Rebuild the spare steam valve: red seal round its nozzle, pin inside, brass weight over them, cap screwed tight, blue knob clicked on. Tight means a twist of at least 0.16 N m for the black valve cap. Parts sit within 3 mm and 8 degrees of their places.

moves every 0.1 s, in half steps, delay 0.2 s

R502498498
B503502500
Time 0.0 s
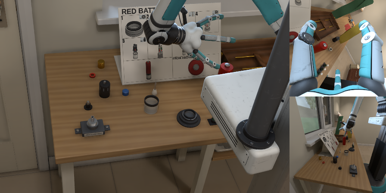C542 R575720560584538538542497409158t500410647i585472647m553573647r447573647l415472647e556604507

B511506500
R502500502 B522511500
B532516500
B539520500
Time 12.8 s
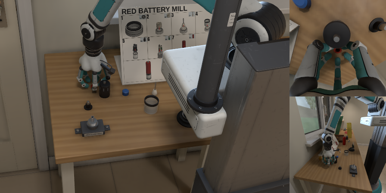C542 R470784570500600500401500511037t500473647i525492647m516521647r484521647l474492647e515635537

R502508500
R502498500
Ri501500500
R502498498
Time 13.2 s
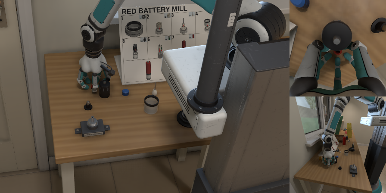C542 R471786570500600500401500511037t500473647i525492647m516521647r484521647l474492647e515637537

hold
hold
hold
R502502498
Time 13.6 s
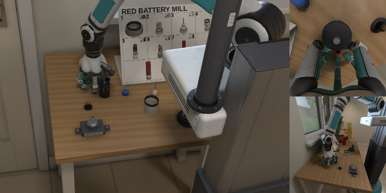C542 R470786570500600500401500511037t500473647i526492647m516521647r484521647l474492647e515636537

R502504500
R504506500
Rl500499500
Rm500501500r500501500
hold
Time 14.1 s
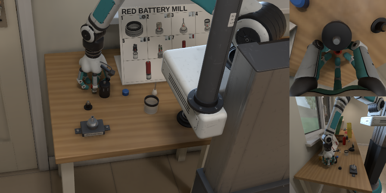C542 R471786570500600500401500511037t500473646i526492646m516522646r484522646l475492646e515637537

R504506498
R506506495
R507504493
hold
Ri500499501r500500501
Rm501500501
Rt500498501l499499501
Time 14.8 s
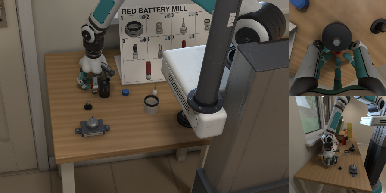C542 R471786570500600500401500511038t500474646i525492646m515522646r484522646l475492646e515636537

R506506495t500501500i499500500m500499500r501499500l501500500
Rt500505500i496501500m498496500r503496500l504502500
Ri495501500m497495500l505502500
Rt500505500r503496500
Rt500505500i495501500m497496500r503496500l505502500
Rt500505500i495501500m497496500r503496500l505502500
